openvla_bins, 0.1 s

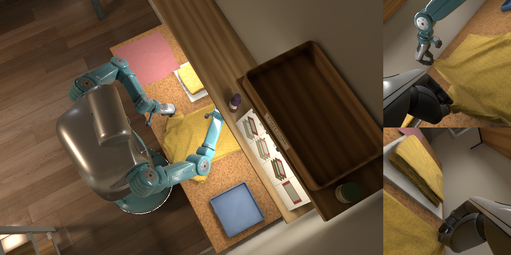R 186 -158 1758, 34 7 94, -5 -99 10, 0, tips 15 42 123, 21 56 125, 4 53 124. L -119 -63 1682, 1 29 96, -96 26 -7, 0, tips 7 -50 120, 18 -52 125, 3 -55 126. Base. Camera 1698, -1 -30 -95

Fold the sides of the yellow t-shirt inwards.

130 132 125 129 128 128 0 128 128 128 128 128 128 128 128 128 133 136 122 129 128 128 0 128 128 128 128 128 128 128 128 128 128 128 128
